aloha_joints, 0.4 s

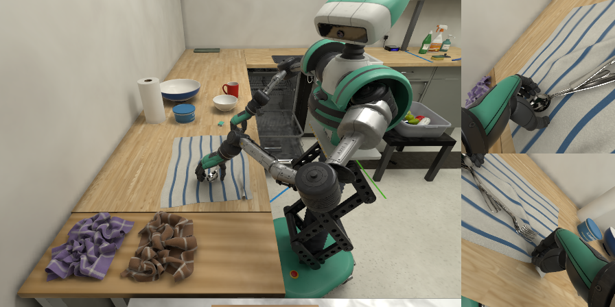R joints 42 67 -68 134 25 -69 70, 383 -178 938, 0 0 -100, 100 4 0, 0, tips 15 40 124, 21 52 126, 4 48 126, -12 47 122, -28 49 109. L joints 55 48 -74 110 33 -63 57, 487 113 929, 1 0 -100, -98 20 -1, 59, tips 15 -10 124, 21 -83 125, 4 -84 125, -13 -84 121, -28 -86 109. Torso joints 355. Base. Camera 397 856 1557, 2 -82 -57, -100 -2 -1
[0.968, 0.830, -1.300, 1.919, 0.575, -1.108, 0.988, 0.61, 0.015, -0.010, 0.124, 0.021, -0.083, 0.125, 0.004, -0.084, 0.125, -0.013, -0.084, 0.121, -0.028, -0.086, 0.109, 0.733, 1.172, -1.193, 2.337, 0.440, -1.210, 1.224, 0.00, 0.015, 0.040, 0.124, 0.021, 0.052, 0.126, 0.004, 0.048, 0.126, -0.012, 0.047, 0.122, -0.028, 0.049, 0.109, 0.355, 0.000, 0.000, 0.000]

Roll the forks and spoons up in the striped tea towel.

[0.969, 0.849, -1.312, 1.965, 0.549, -1.144, 1.054, 0.61, 0.015, -0.009, 0.124, 0.021, -0.083, 0.125, 0.004, -0.083, 0.125, -0.013, -0.084, 0.121, -0.027, -0.086, 0.109, 0.734, 1.174, -1.192, 2.339, 0.442, -1.212, 1.223, 0.00, 0.018, 0.059, 0.116, 0.020, 0.040, 0.121, 0.005, 0.041, 0.123, -0.012, 0.048, 0.122, -0.028, 0.049, 0.109, 0.354, 0.000, 0.000, 0.000]
